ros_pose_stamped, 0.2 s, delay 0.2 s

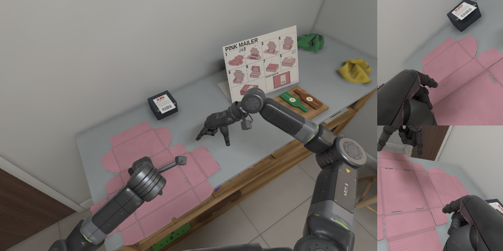R 521 -268 903, -10 22 -97, 66 74 10, 72, tips 15 -12 123, 16 105 124, 6 44 75, -10 40 66, -21 39 60. L 505 -8 909, 0 0 -100, -100 0 0, 72, tips 15 12 123, 15 -105 124, 6 -44 74, -10 -40 67, -22 -39 60. Base. Camera 164 -11 1561, 56 -26 -78, -51 -86 -8
right_pose: {position: {x: 0.5207, y: -0.2685, z: 0.9026}, orientation: {x: -0.349, y: -0.930, z: -0.084, w: 0.085}}
right_gripper: {position: 0.0720}
right_thumb: {thumb_x: 0.0151, thumb_y: -0.0123, thumb_z: 0.1230}
right_index: {index_x: 0.0155, index_y: 0.1055, index_z: 0.1238}
right_middle: {middle_x: 0.0059, middle_y: 0.0439, middle_z: 0.0748}
right_ring: {ring_x: -0.0102, ring_y: 0.0403, ring_z: 0.0665}
right_little: {little_x: -0.0214, little_y: 0.0388, little_z: 0.0596}
left_pose: {position: {x: 0.5046, y: -0.0082, z: 0.9093}, orientation: {x: 0.707, y: -0.707, z: -0.001, w: 0.000}}
left_gripper: {position: 0.0719}
left_thumb: {thumb_x: 0.0152, thumb_y: 0.0123, thumb_z: 0.1230}
left_index: {index_x: 0.0151, index_y: -0.1054, index_z: 0.1237}
left_middle: {middle_x: 0.0062, middle_y: -0.0437, middle_z: 0.0742}
left_ring: {ring_x: -0.0099, ring_y: -0.0401, ring_z: 0.0666}
left_little: {little_x: -0.0217, little_y: -0.0390, little_z: 0.0601}
base: {forward: 0.0000, left: 0.0000, turn_left: 0.000}

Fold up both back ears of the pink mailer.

right_pose: {position: {x: 0.5560, y: -0.2233, z: 0.8982}, orientation: {x: -0.229, y: -0.971, z: -0.054, w: 0.034}}
right_gripper: {position: 0.0719}
right_thumb: {thumb_x: 0.0149, thumb_y: -0.0120, thumb_z: 0.1231}
right_index: {index_x: 0.0155, index_y: 0.1056, index_z: 0.1240}
right_middle: {middle_x: 0.0059, middle_y: 0.0435, middle_z: 0.0752}
right_ring: {ring_x: -0.0102, ring_y: 0.0405, ring_z: 0.0662}
right_little: {little_x: -0.0212, little_y: 0.0388, little_z: 0.0594}
left_pose: {position: {x: 0.5044, y: -0.0082, z: 0.9087}, orientation: {x: 0.707, y: -0.707, z: -0.001, w: 0.001}}
left_thumb: {thumb_x: 0.0151, thumb_y: 0.0120, thumb_z: 0.1231}
left_index: {index_x: 0.0149, index_y: -0.1057, index_z: 0.1242}
left_middle: {middle_x: 0.0057, middle_y: -0.0433, middle_z: 0.0738}
left_ring: {ring_x: -0.0100, ring_y: -0.0401, ring_z: 0.0665}
left_little: {little_x: -0.0214, little_y: -0.0387, little_z: 0.0601}
base: {forward: -0.0001, left: 0.0001, turn_left: 0.000}
